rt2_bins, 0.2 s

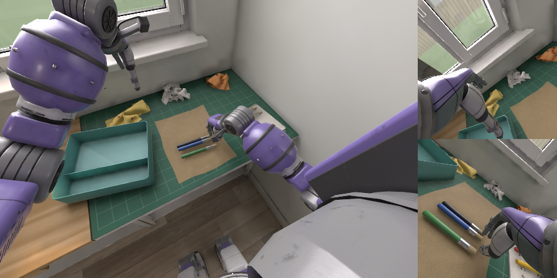R 436 -204 49, 0 0 -100, 100 10 0, 24, tips 15 27 124, 24 66 126, 6 66 125, -10 41 66. L 582 11 306, 0 0 -100, -100 0 0, 96, tips 15 12 123, 21 -106 124, 4 -106 125, -13 -107 122. Base. Head -23 56. Camera 94 -28 601, 51 -22 -83, -40 -92 0

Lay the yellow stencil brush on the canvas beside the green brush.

0 134 99 129 129 128 133 192 128 128 128 128 128 128 128 128 128 128 128 128 128 128 128 128 128 128 0 128 128 128 128 128 128 128 128 128 128 128 128 128 128 128 128 128
